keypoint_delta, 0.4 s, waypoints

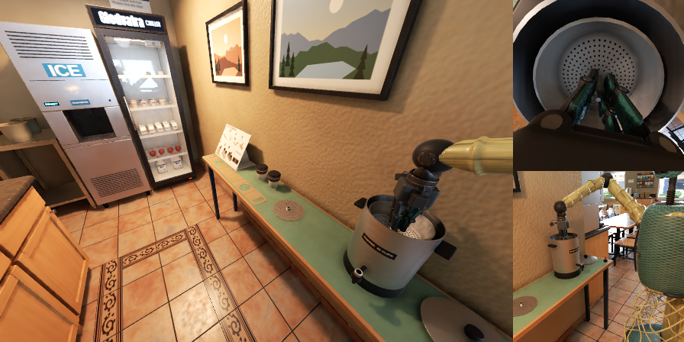R 457 416 400, -1 100 0, 91 0 -41, 13. Base. Camera 1454, 0 50 87, 100 0 0

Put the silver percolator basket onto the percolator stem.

R500519499511500495488500506 B500500500
